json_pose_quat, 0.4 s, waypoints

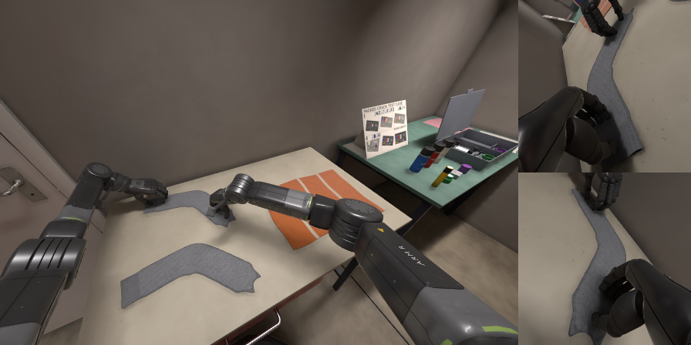R 526 141 161, 3 2 -100, 65 76 3, 35, tips 14 22 124, 21 72 126, 4 72 125, -12 73 122, -28 75 109. L 586 421 162, 19 -2 -98, -29 95 -7, 32, tips 14 -23 124, 21 -70 126, 4 -71 125, -12 -71 122, -27 -73 109. Base. Camera 94 0 713, 78 -1 -63, -2 -100 0
{"right": {"position": [0.526, 0.141, 0.161], "rotation": [0.008, 0.347, 0.938, 0.015], "gripper": 0.035, "thumb": [0.014, 0.022, 0.124], "index": [0.021, 0.072, 0.126], "middle": [0.004, 0.072, 0.125], "ring": [-0.012, 0.073, 0.122], "little": [-0.028, 0.075, 0.109]}, "left": {"position": [0.586, 0.421, 0.162], "rotation": [0.093, -0.150, 0.984, -0.022], "gripper": 0.032, "thumb": [0.014, -0.023, 0.124], "index": [0.021, -0.070, 0.126], "middle": [0.004, -0.071, 0.125], "ring": [-0.012, -0.071, 0.122], "little": [-0.027, -0.073, 0.109]}, "base": [0.000, 0.000, 0.000]}

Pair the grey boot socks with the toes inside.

{"right": {"position": [0.526, 0.141, 0.158], "rotation": [0.008, 0.347, 0.938, 0.014], "gripper": 0.033, "thumb": [0.015, 0.024, 0.125], "index": [0.021, 0.069, 0.126], "middle": [0.004, 0.069, 0.125], "ring": [-0.012, 0.070, 0.122], "little": [-0.028, 0.072, 0.109]}, "left": {"position": [0.586, 0.421, 0.156], "rotation": [0.090, -0.150, 0.984, -0.022], "gripper": 0.031, "thumb": [0.015, -0.025, 0.125], "index": [0.021, -0.067, 0.126], "middle": [0.004, -0.069, 0.125], "ring": [-0.012, -0.068, 0.122], "little": [-0.027, -0.071, 0.109]}}
